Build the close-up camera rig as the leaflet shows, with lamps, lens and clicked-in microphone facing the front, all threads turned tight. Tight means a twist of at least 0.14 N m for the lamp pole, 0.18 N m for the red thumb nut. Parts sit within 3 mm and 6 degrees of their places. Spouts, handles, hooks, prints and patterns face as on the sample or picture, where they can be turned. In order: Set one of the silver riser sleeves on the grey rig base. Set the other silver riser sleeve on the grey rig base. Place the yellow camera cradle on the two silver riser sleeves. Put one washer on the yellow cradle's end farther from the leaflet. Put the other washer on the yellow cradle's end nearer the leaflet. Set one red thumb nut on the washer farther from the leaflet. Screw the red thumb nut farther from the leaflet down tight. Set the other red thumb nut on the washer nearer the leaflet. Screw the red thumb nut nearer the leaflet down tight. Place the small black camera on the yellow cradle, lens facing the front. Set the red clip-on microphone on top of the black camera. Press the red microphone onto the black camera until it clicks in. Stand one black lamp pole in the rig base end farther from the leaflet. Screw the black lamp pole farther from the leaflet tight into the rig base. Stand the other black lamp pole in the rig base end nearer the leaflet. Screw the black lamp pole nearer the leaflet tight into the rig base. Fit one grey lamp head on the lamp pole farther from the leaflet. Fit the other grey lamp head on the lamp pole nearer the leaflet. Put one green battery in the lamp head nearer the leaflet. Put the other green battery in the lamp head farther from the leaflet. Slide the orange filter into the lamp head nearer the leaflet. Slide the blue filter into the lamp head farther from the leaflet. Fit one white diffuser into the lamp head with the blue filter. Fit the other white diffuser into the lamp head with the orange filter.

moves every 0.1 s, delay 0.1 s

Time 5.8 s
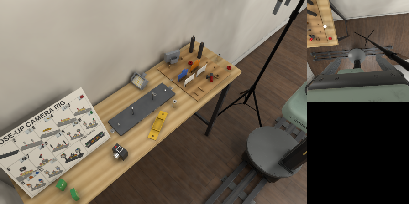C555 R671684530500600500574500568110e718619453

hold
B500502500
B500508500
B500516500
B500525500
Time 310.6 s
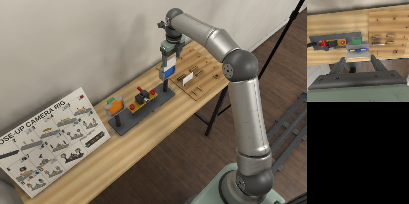C555 R523701448500600500574500568078e566628370

hold
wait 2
R500502500
R500504501501499501500
R500505501
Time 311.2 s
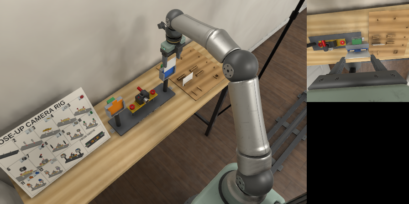C555 R523702448500600500573500568078e566628370

R500505500500500500500
R499505500
R500505500
R500505500
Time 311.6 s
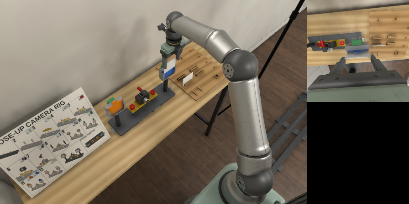C555 R523704448500600500573500568078e566628370

R500505500
R500506500
R500505500
R500505500
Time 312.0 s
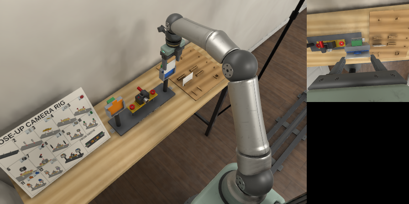C555 R523707448500600500573500568078e566628370

R500505500
R500505500
R500505500
R500505500
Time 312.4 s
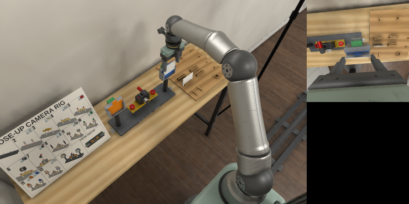C555 R523709448500600500573500568078e566629371

R500505500
R500505500
R500505500
R500505500
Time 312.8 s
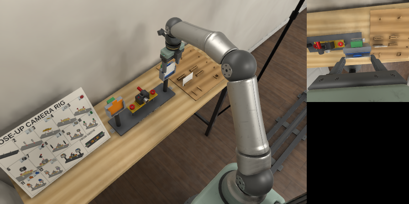C555 R523711448500600500573500568078e566629371

R500505500
R500505500
R500505500
R500505500
